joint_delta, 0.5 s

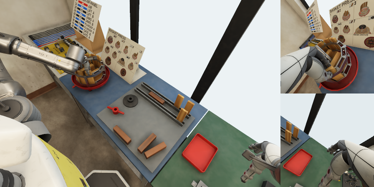R joints 69 95 -53 112 -96 67 -141, 558 -360 305, 0 0 -100, 100 0 0, 104, tips 9 -10 133, 25 112 135, 7 113 135, -11 113 131. L joints 86 108 -110 136 49 -76 120, 458 551 170, -1 -1 -100, -43 -90 1, 10, tips 16 -35 134, 25 -60 136, 7 -61 135, -11 -47 60. Torso joints 747. Base. Camera 211 -175 782, 47 44 -77, 71 -70 3

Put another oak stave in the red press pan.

R500499500499500500500500 L541505552515566453450516t499508500i500489500m500489500r500502505 B500500500
